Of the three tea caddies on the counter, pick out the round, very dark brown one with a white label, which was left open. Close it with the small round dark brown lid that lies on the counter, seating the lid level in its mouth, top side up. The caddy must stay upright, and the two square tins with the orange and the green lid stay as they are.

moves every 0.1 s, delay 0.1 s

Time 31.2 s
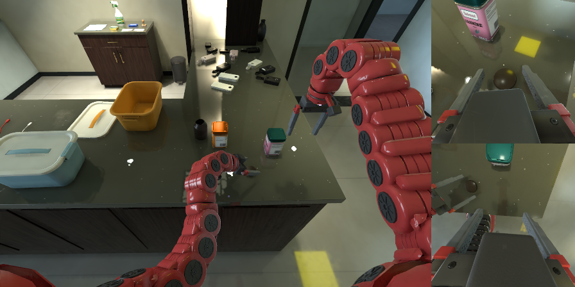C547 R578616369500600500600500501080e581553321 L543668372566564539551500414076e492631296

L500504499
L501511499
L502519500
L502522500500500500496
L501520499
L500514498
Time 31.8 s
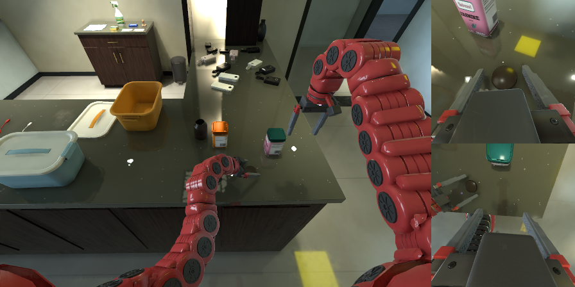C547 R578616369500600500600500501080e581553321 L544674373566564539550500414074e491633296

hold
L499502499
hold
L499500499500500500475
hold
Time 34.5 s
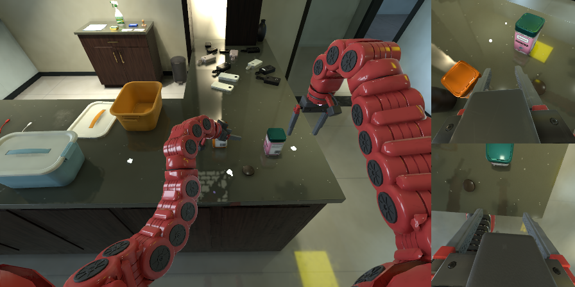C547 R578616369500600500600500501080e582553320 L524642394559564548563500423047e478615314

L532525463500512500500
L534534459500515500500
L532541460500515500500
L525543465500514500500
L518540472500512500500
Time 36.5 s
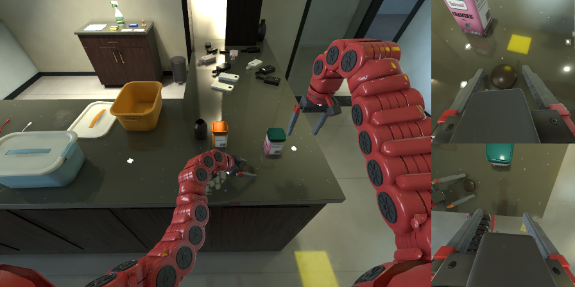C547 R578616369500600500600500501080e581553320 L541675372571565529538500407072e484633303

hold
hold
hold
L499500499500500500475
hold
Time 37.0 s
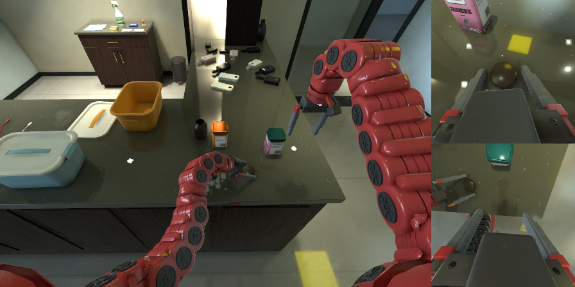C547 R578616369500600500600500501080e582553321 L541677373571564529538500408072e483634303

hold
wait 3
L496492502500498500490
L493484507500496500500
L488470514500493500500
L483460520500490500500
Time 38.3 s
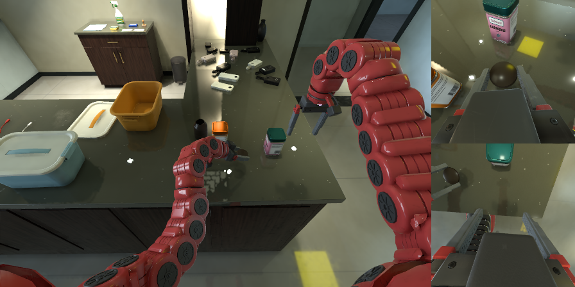C547 R578616369500600500600500501080e581553321 L532657384564565542555500416054e484625307

L465450536500484500500
L462455538500484500500
L459459540501484499500
L456468542501484499500
L452476544501484499500
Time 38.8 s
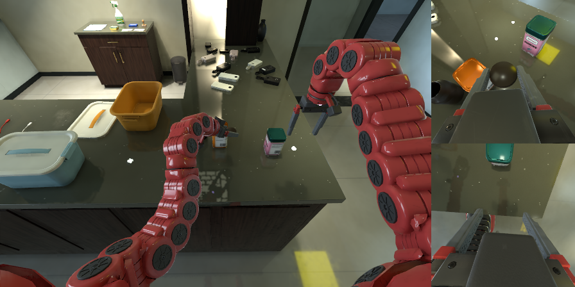C547 R578616369500600500600500501080e582553320 L518638399553565555572500431054e478613316

L449487546501484500500
L447497547501484500500
L449507546501484500500
L451515544501484500500
L458522537501485499500
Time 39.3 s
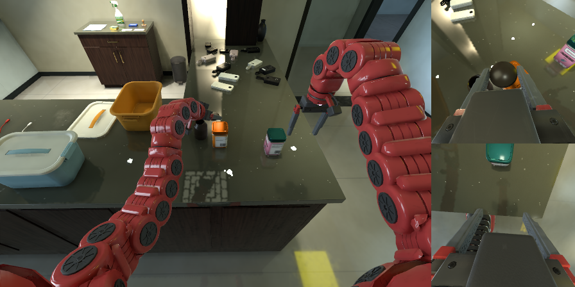C547 R578616369500600500600500501080e582553320 L499634419539565565586500448054e464605327

L464525531501486500500
L473524522501489500500
L481519515501492500500
L489513507
hold
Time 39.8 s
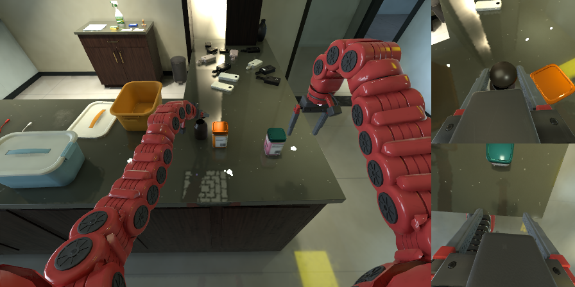C547 R578616369500600500600500501080e582553320 L485643432527565571593500464054e458602333

L499502499500499500500
hold
hold
hold
L500501497
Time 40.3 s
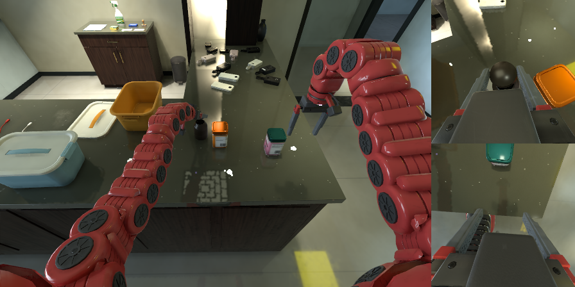C547 R578616369500600500600500501080e582553320 L484645433526564572594500467054e458603333

L500503496e498498500
L500505496
L500505495
L499504496
L499504496
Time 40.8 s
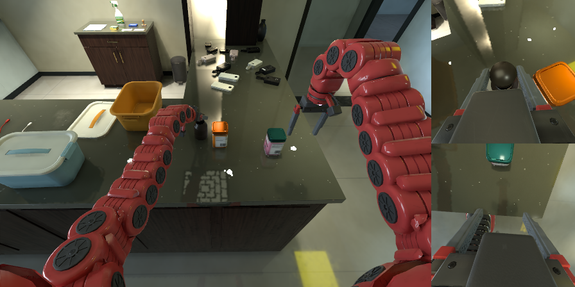C547 R578616369500600500600500501080e582553320 L484647432526564572594500467054e458603333

L499508496
L500510497
L500511498
L500510499
L499508499
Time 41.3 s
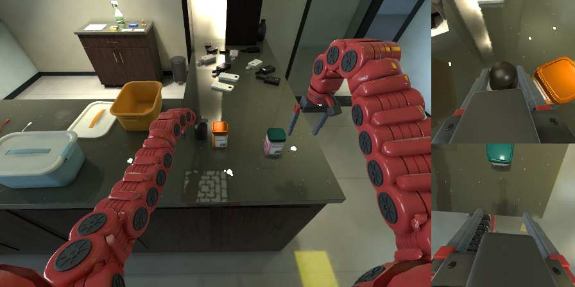C547 R578616369500600500600500501080e582553320 L484651431526564572594500466054e458606332

L499506498
L500504498
L500503498
L500502498
hold
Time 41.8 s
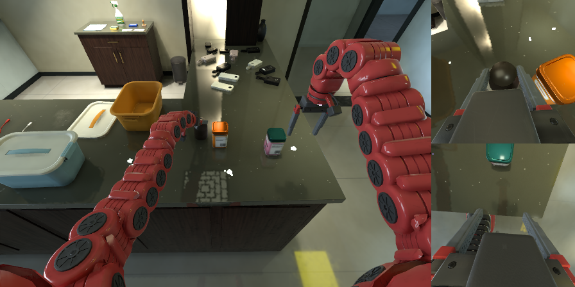C547 R578616369500600500600500501080e582553320 L484653432526564572594500467054e457607332

hold
L499499499500500500500
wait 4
L500499499500500500512
hold
hold
L500499498
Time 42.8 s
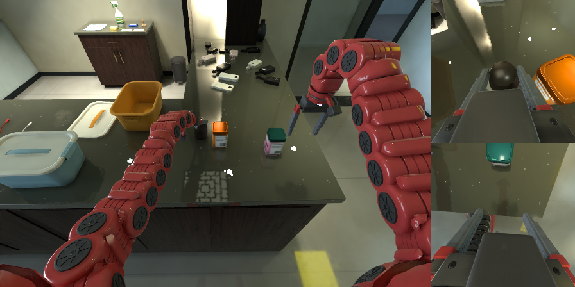C547 R578616369500600500600500501080e582553320 L484653432526564572594499467061e457607332

L500497497
L500491496
L499483495500501501514
L498470491
L496461486
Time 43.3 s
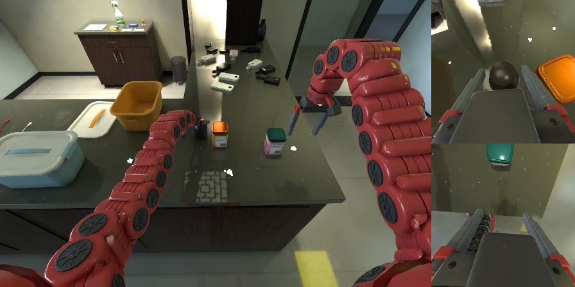C547 R578616369500600500600500501080e582553320 L484651431526564572594499467079e458607331

L493457479
L492459475
L491466476
L493474480
L495486487
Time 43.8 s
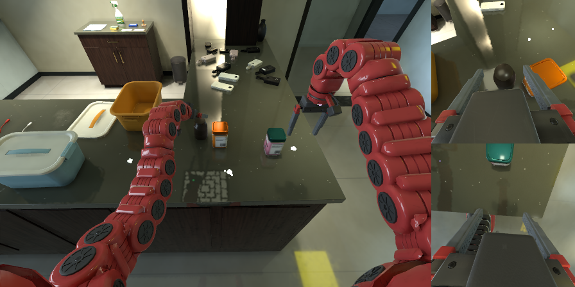C547 R578616369500600500600500501080e582553320 L481636423526564572594500466080e461608326

L498491494
hold
hold
hold
hold
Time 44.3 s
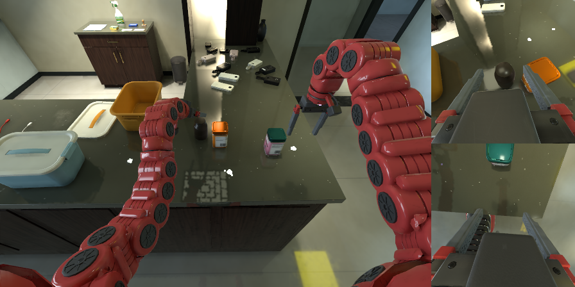C547 R578616369500600500600500501080e582553320 L480632420526564572594500466080e461608325

hold
hold
L500499499
hold
hold
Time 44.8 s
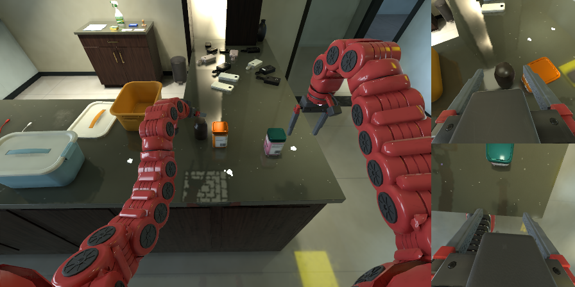C547 R578616369500600500600500501080e582553320 L480632420526564572594500466080e461608325

L500498498
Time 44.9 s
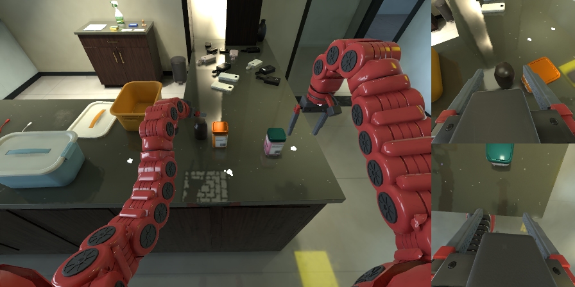C547 R578616369500600500600500501080e582553320 L480632421526564572594500466080e461608325

hold
hold
hold
hold
hold
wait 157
done
